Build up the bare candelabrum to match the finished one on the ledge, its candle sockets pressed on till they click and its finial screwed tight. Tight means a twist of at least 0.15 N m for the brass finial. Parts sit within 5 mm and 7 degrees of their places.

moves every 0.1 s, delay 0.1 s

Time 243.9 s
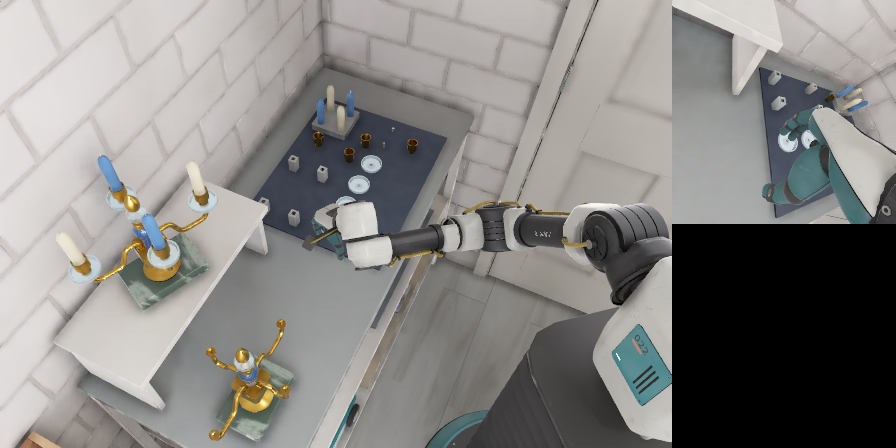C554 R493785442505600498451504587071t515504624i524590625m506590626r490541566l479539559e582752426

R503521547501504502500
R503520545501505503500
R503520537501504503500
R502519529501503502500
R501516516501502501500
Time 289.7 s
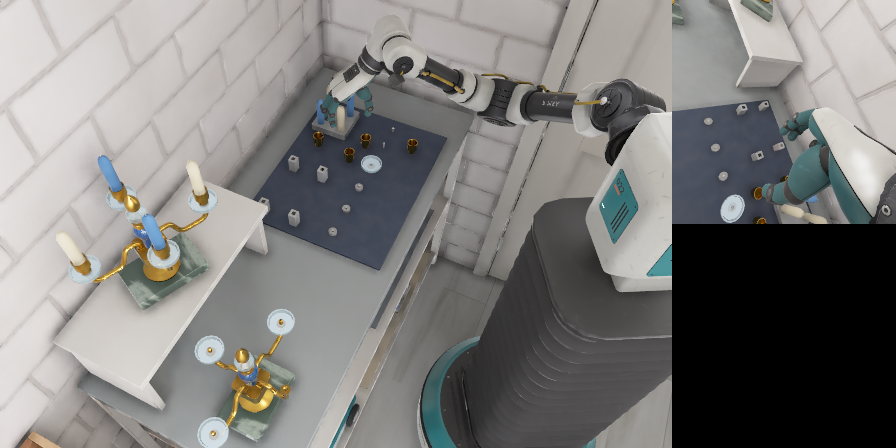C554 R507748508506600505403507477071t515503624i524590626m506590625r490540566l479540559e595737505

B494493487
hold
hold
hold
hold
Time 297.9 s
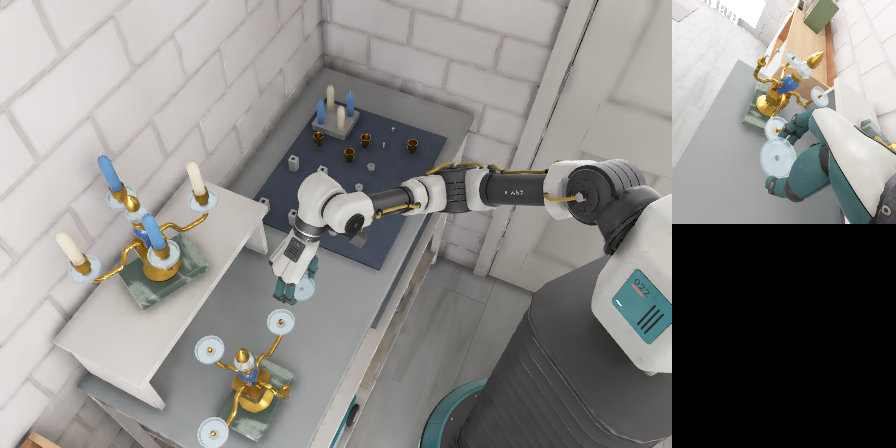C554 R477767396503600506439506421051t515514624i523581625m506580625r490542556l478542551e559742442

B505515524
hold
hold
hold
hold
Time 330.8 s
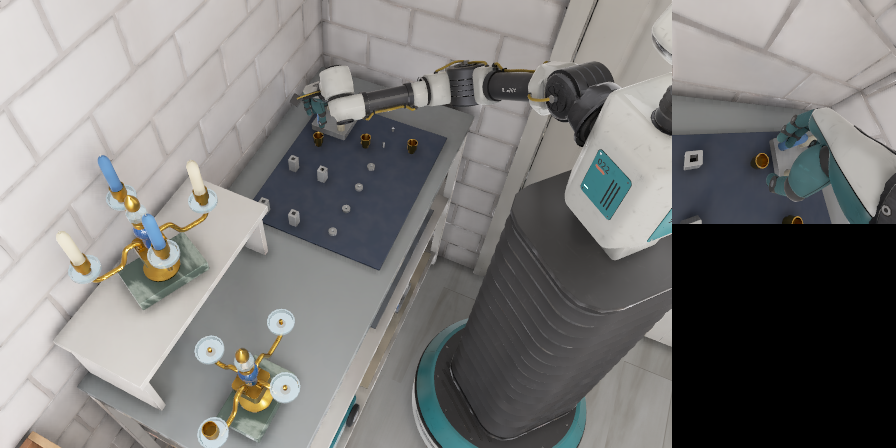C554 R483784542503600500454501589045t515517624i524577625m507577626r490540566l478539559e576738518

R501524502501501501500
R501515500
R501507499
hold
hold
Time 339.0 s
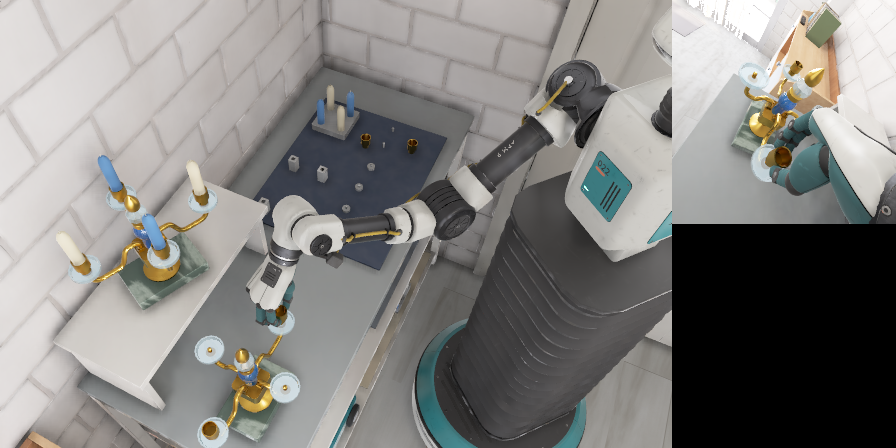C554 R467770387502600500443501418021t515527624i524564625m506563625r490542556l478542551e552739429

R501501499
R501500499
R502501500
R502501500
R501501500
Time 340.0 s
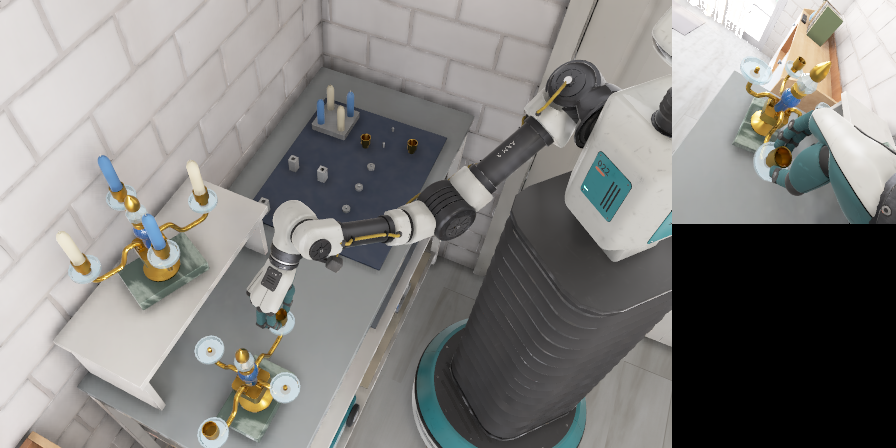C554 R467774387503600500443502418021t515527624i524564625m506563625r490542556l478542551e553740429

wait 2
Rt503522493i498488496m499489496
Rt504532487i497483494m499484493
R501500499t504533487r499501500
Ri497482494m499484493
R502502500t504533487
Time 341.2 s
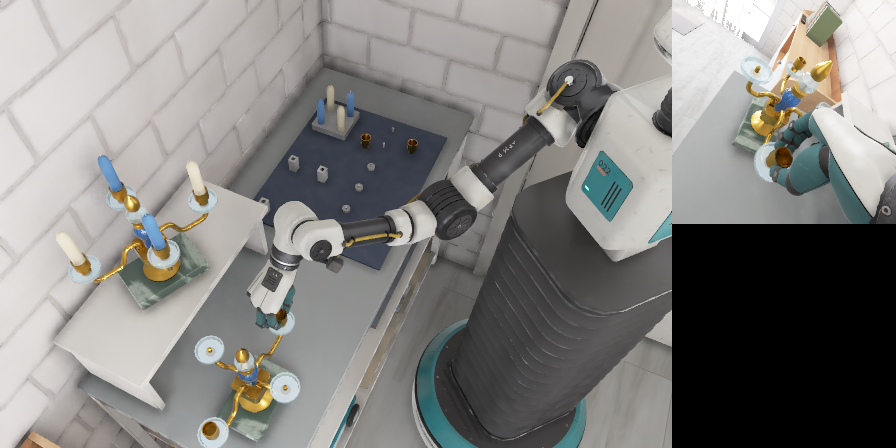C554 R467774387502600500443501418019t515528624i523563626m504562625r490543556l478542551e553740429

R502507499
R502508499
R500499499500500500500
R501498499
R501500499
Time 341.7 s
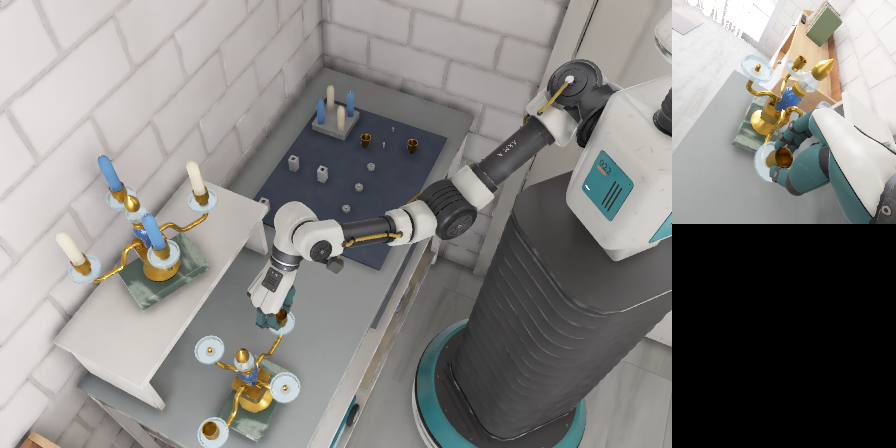C554 R467775387502600500443501418019t515527624i523562626m504561625r490543556l478542551e553740429

hold
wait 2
R501498499
hold
Rt503534486m501485493
hold
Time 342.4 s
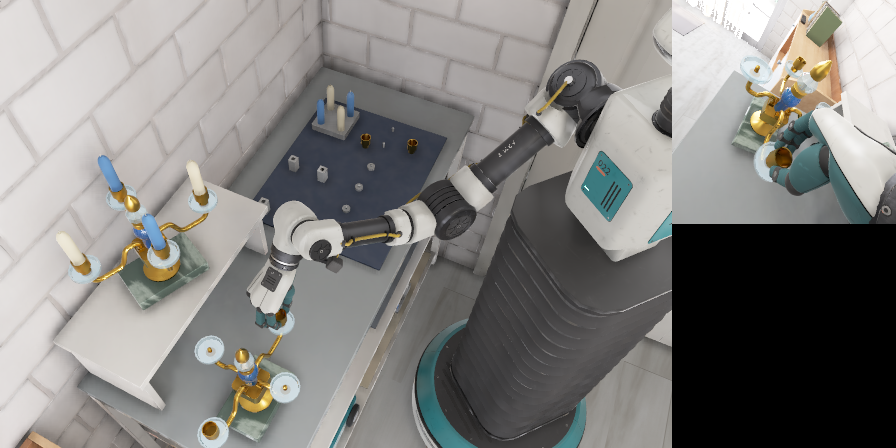C554 R467774387502600500443501418019t515527624i523562626m505561625r490543556l478542551e553740429

R501498499
R502498499
hold
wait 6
Rt501523493i499489496m500490496
R502500499t500506499i500497499m500498499
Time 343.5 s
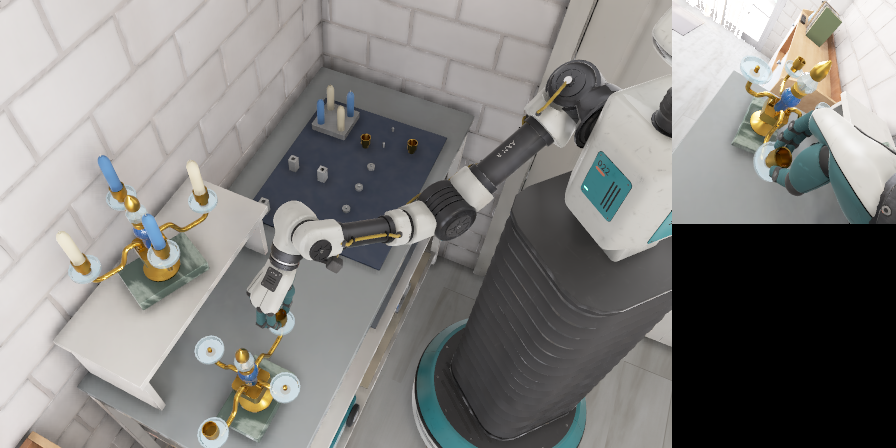C554 R467774387502600500442501418020t515527624i523562626m506562625r490543556l478542551e553740429

R502501499501500499500t500499500i500502500m500502500
R502501499t500497500i499504500m500504500
Rt500495499i500508500m500508500r500500501l500500501
Rt500488500i500514500m500515500r500498503l501498503
Rt500492500i500510500m500511500r501497504l501497504
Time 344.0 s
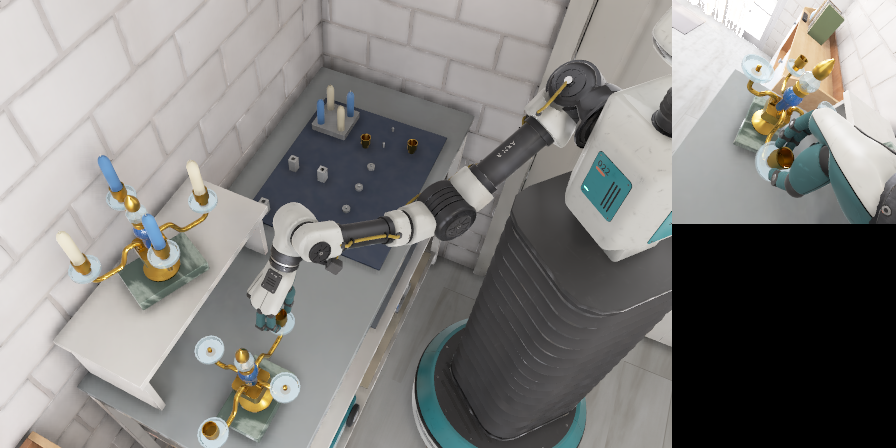C554 R467775387503600501442502418031t515522624i523569626m506568625r490543557l478542552e553739429

Rt500496500i500505500r500500505l500499504
Rt500501500m501500500r500500503l500499503
Rr500500502
Rr500500502l501500502
Rr500500502l501500502
R501496500r500500502
R501491500r500500502l500500502
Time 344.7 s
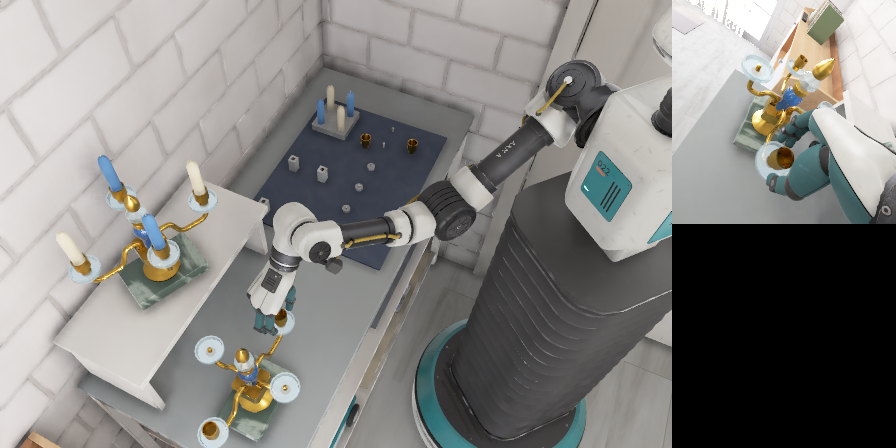C554 R467775387503600500442502418044t515517624i523576626m507576625r490541563l479539558e553740429

R502484500
R502475500r500499501
R501471504500501500500r500499501
R499471517500505499500
R498478530499508499500
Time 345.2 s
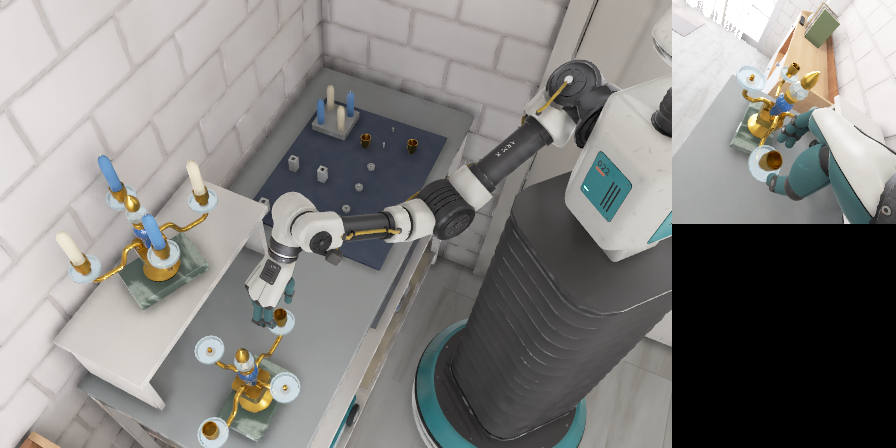C554 R467766388503600500442502419044t515517624i523576626m507576625r490540566l478539560e551738429

R497492538499510498500
R497505541500511498500
R498512540500511498500
R499513536500510499500
R500511529500508499500
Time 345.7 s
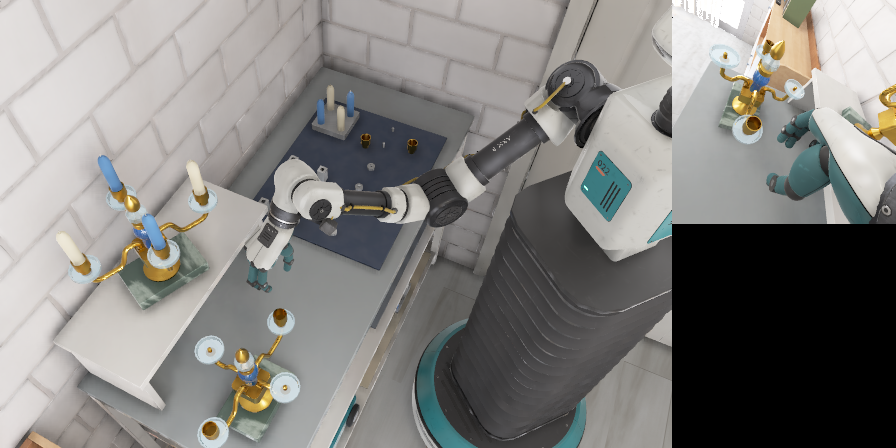C554 R465764407505600499429503430044t515517624i523576626m507576625r490540566l478539560e551743440

R501508520500505499500
R502503510
hold
hold
hold
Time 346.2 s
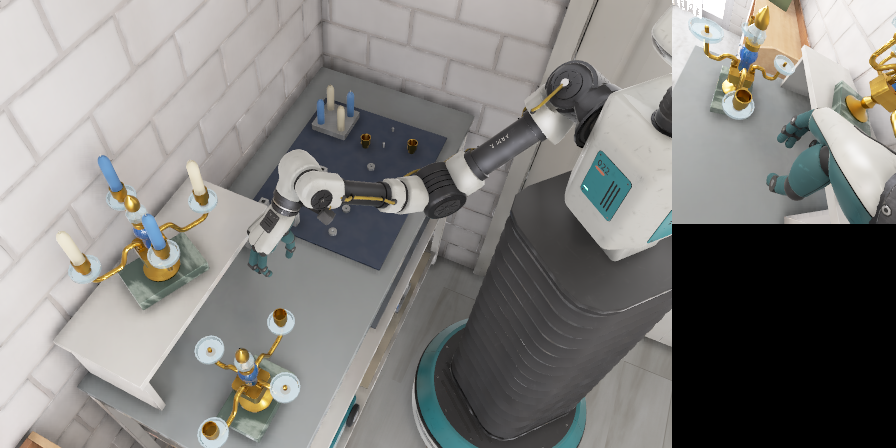C554 R465768417507600498423504436044t515517624i523576626m507576625r490540566l478539560e552746447

hold
hold
R501499500
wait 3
B496499493
B488496479
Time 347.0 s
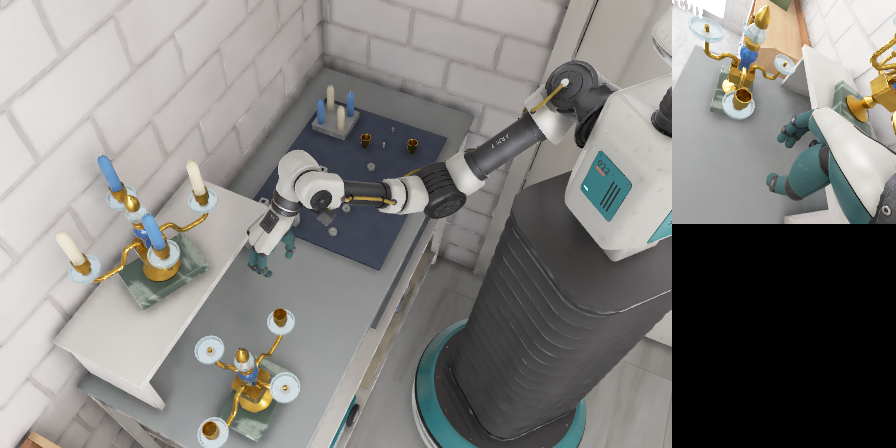C554 R465768417507600498423504436044t515517624i523576626m507576625r490540566l478539560e552746447

B477493462
B468491447
B464490439
B464490439
B468491446
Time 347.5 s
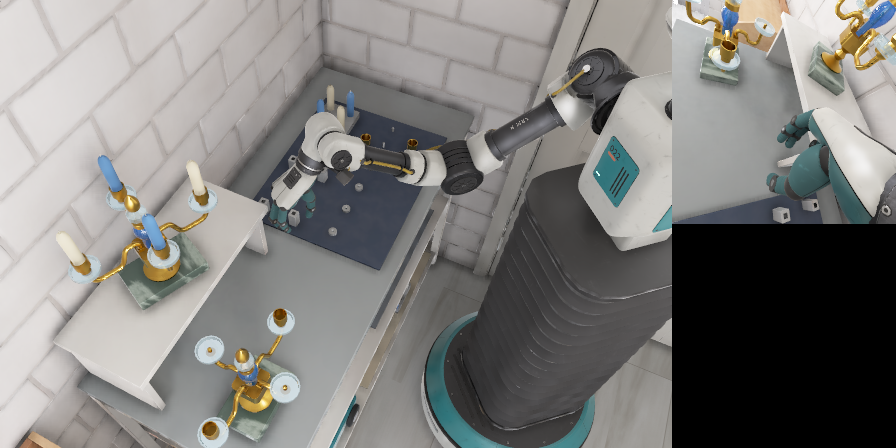C554 R477768450506600497415504448044t515517624i523576626m507576625r490540566l478539560e568747467

B475493458
B486496476
hold
hold
hold
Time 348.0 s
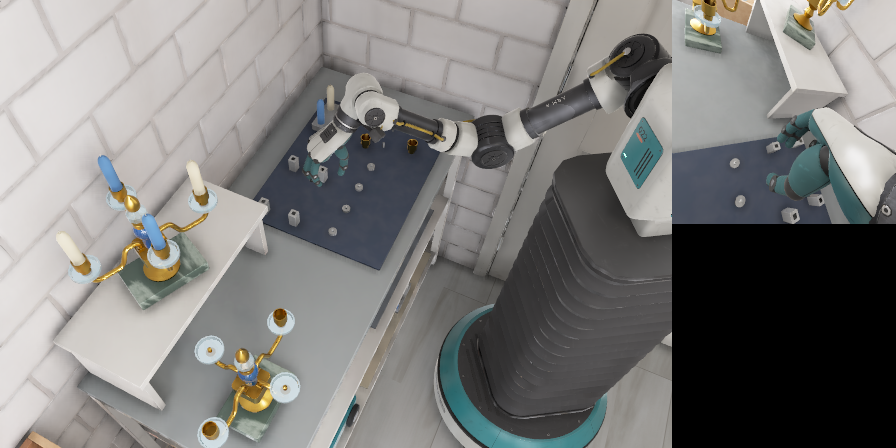C554 R492768476505600496409503459044t515517624i523576626m507576625r490540566l478539560e583746481

hold
hold
hold
hold
hold
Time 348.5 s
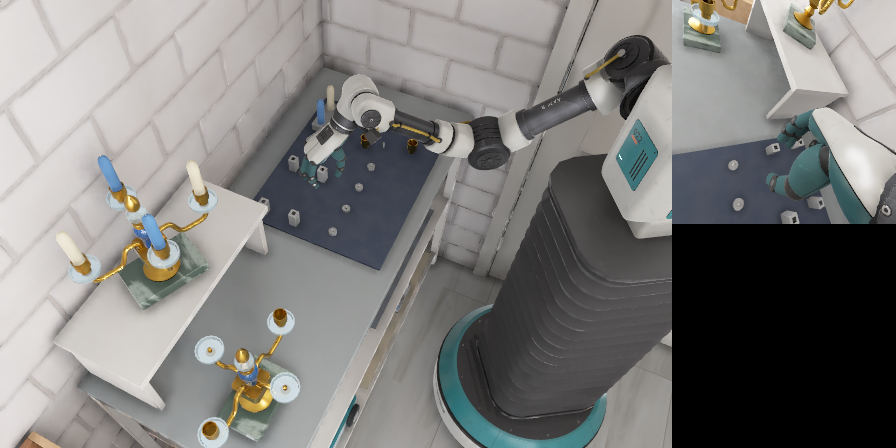C554 R491768476506600496409504459044t515517624i523576626m507576625r490540566l478539560e583747481

R500499498
hold
R502499501
R504504509500501500500
R506510518500503500500
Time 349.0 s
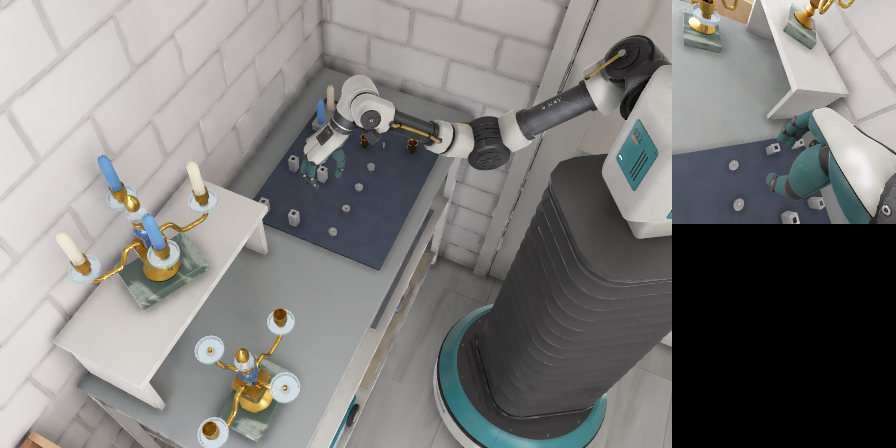C554 R490769475506600496409504459044t515517624i523576626m507576625r490540566l478539560e583747481

R508517529500504500500
R511522537500505501500
R513524542500505501500
R515523543500505501500
R517520543500505501500
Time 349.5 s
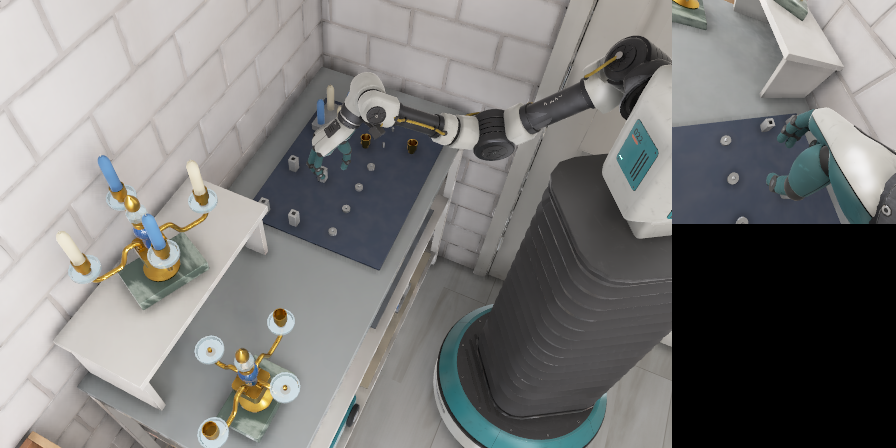C554 R495779492505600496406503466044t515517624i523576626m507576625r490540566l478539560e590751493

R519519544500505500500
R520517544501505500500
R521515545501505501500
R522514545502504501500
R524512546502504501500
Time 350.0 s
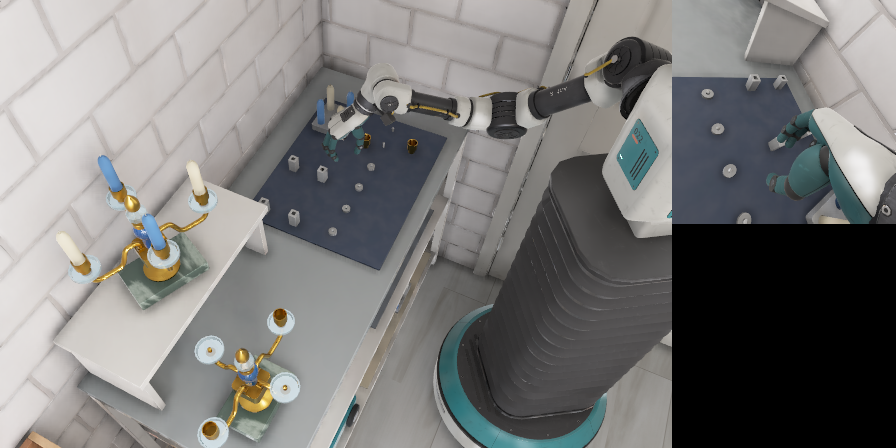C554 R504789515504600496403503475044t515517624i523576626m507576625r490540566l478539560e602753512

R524510544502504501500
R524508543502504501500
R522507538502503501500
R518508531501502501500
R511509517501501501500
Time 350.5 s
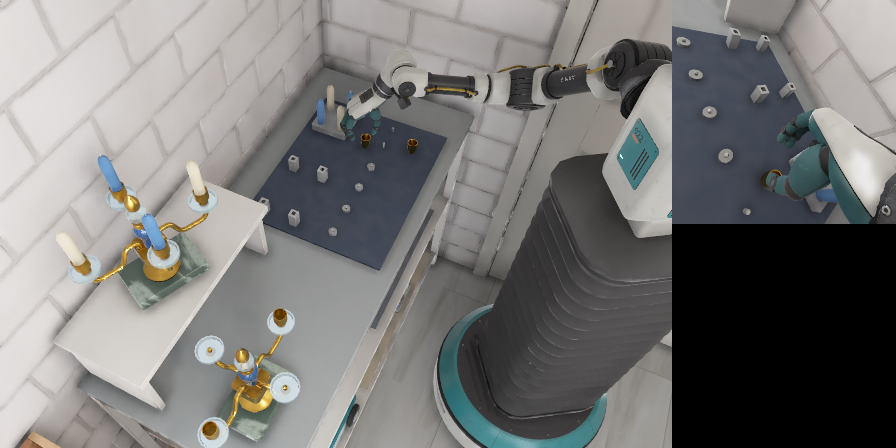C554 R516796539502600499402502481044t515517624i523576626m507576625r490540566l478539560e616749530

R505509506
R502505500
R500501499
hold
hold
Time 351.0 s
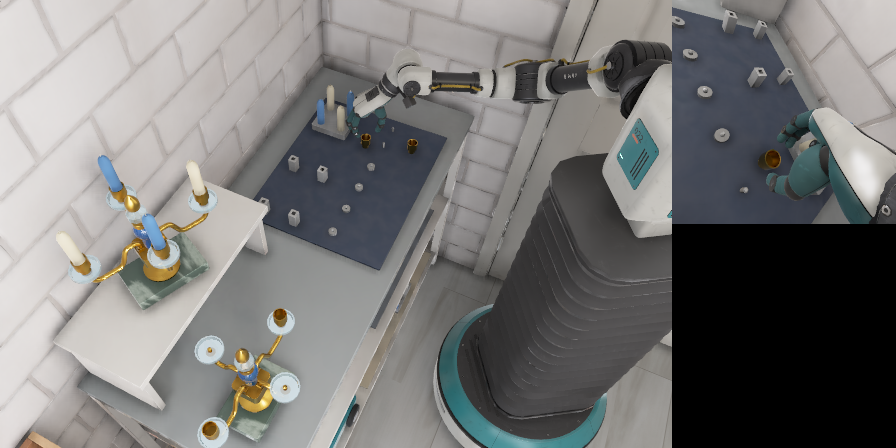C554 R518800544501600500402501482044t515517624i523576626m507576625r490540566l478539560e619748532

R500503499500501500500
R500509499500501501500
R500515499
R500517499
R500513499
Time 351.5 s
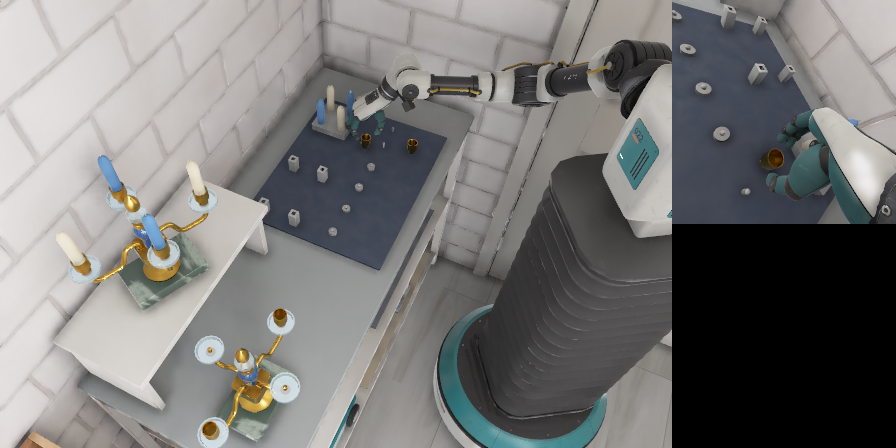C554 R518804544501600500401501483044t515517624i523576626m507576625r490540566l478539560e619749530

R501507499
hold
hold
hold
Rt500505500i500494500m500495500
hold
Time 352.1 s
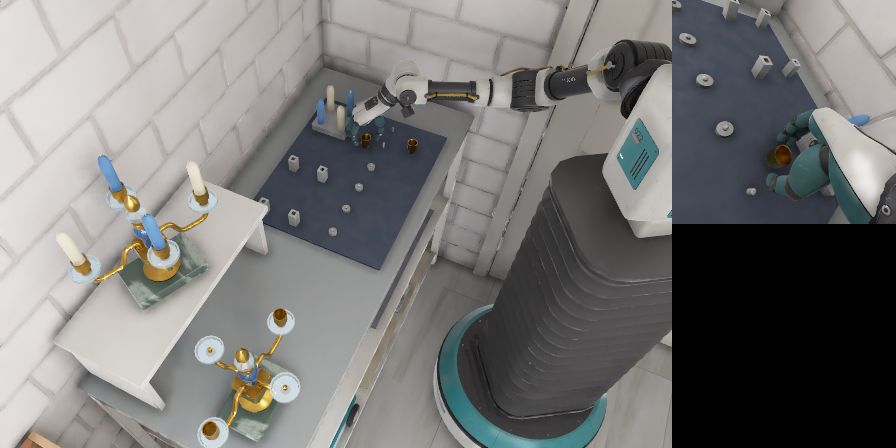C554 R518808544500600500401500483044t515517624i523576626m507576625r490540566l478539560e618751528

Rt500505500i500494500m500495500
Rt500504500i500494500m500494500
Rt500504500i500494500m500495500
Rt500504500i500494500m500494500
Rt500504500i500499500m500494500
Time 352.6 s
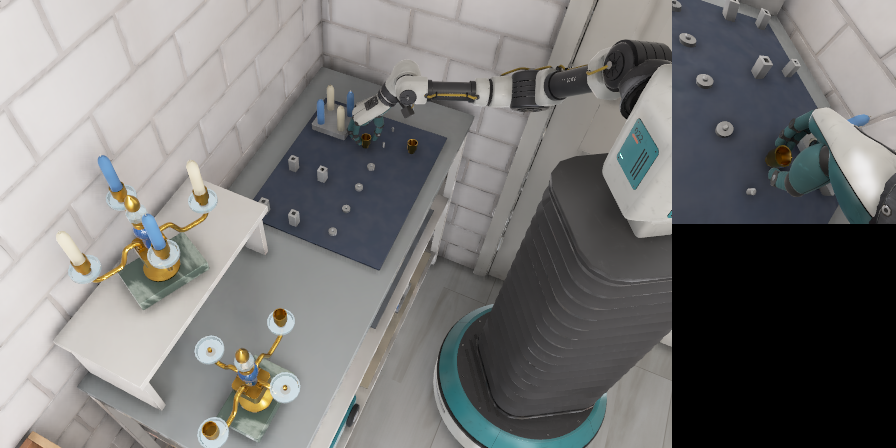C554 R518808544500600500401500483027t515524624i523566626m507567626r490540566l478539560e618751528

Rt500505500m500494500
Rt500503499i500497499m500499499
Rt500507498i500493499m499497498r500500498l501500499
Rt500508498m499496498r500500497l501500497
Rt501509498i499495499m500495498
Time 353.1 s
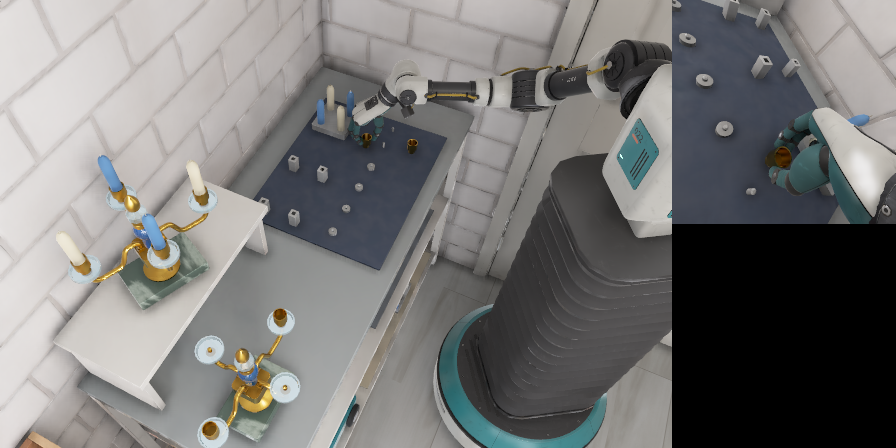C554 R518808544500600500401500483023t515526624i524564626m506564625r490540565l479539559e618751528

R500494498t501510498i499495498r500500497l501500497
R500487498t501511498i499493498m500495498r500500497l501500498
R501476498l500500498
R501466496r500500497l500500498
R500458491500501499500t502513497i499493498m500494498l500500498
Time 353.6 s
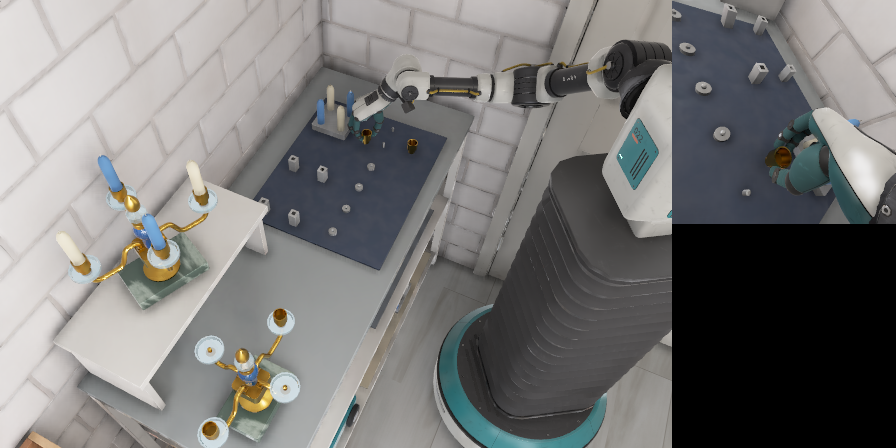C554 R518803544500600500401500483021t515527624i524564626m506564625r490540561l479539555e619749530

R499454485501502498500t502514496i498492498r500501497l500501498
R498452480501503497500t502515496m500493498l500501498
R497452477501505497500l500501498
R495452476502509497500i499491497r500501499
R494454476502512498500l500501499
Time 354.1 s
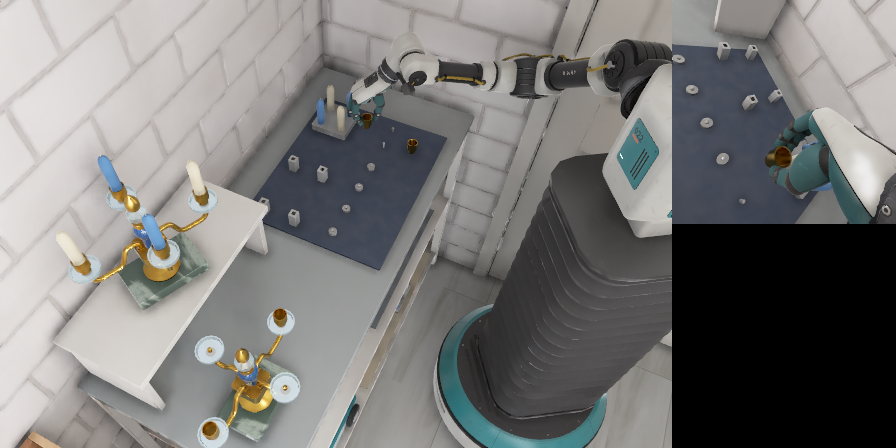C554 R517778535504600502401504489021t515527624i524564626m506563626r490541557l479541552e618745534

R493455476502514499500
R493456477501515500500r499501499
R494463480500514500500
R496471484500512500500
R498482489500508500500
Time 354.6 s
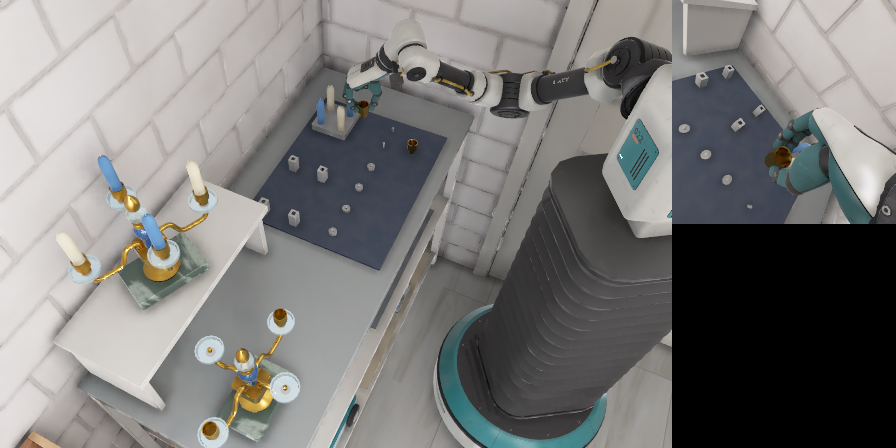C554 R513757524505600502401505515021t515527624i525563626m507563626r490542556l478541551e604748522

R500491495
hold
hold
hold
B502502503
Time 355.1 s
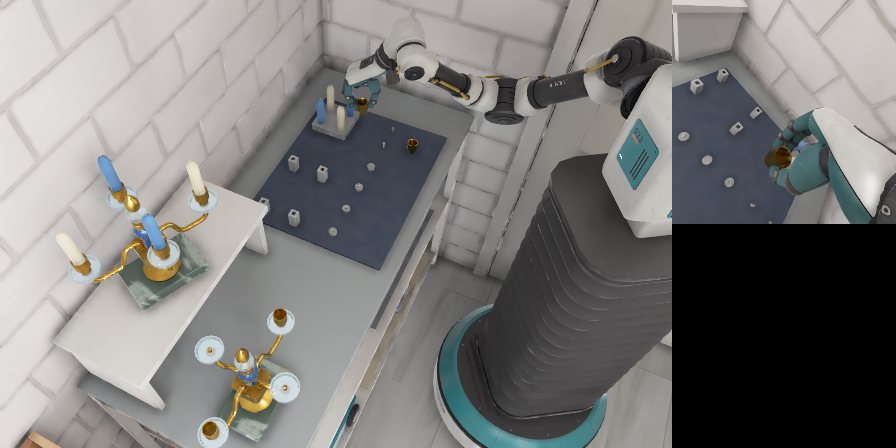C554 R513754523506600502402505520021t515527624i525563626m507563626r490542556l478541551e600749517

B507507513
R500498497500500500500 B514514527
B522522541
Rt503514496i498491497r500501499 B529530553
B533536563
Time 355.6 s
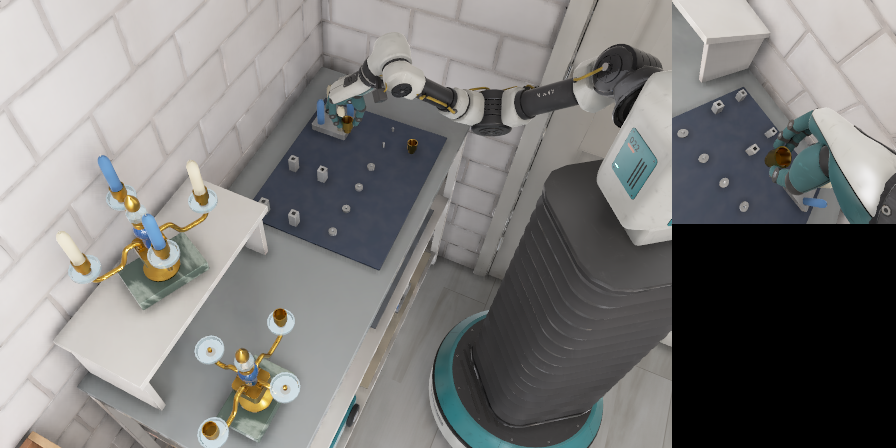C554 R500754502505600502401505511021t515527624i525563626m507563626r490542556l478541551e589749506

B537540570
B538541573
B538541574
B537541574
B535538568
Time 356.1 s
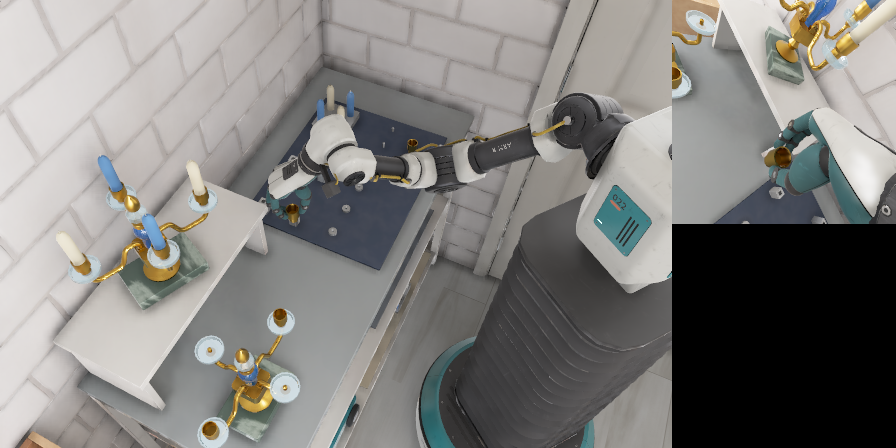C554 R472754441505600504401505487021t516527624i524563626m506563625r490543556l478541551e557749464

B531534560
B526527549
B520520537
B512512523
hold
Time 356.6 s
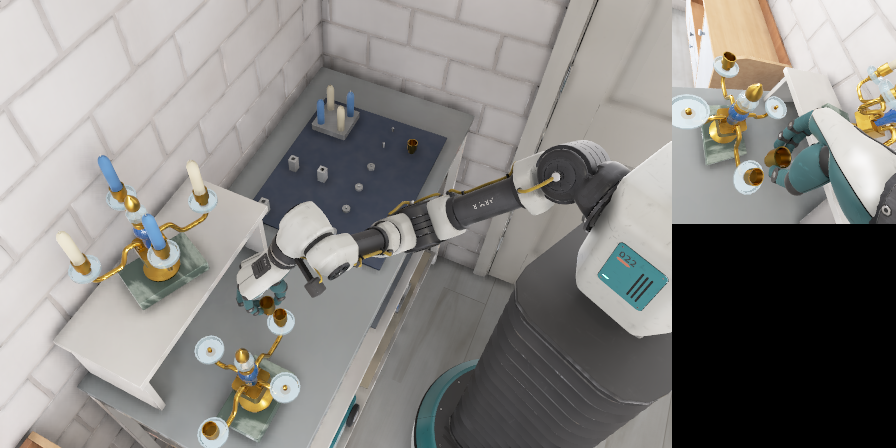C554 R462754382504600505406505466021t516527624i524563626m506563625r490543556l478541551e540749427

hold
hold
hold
hold
hold
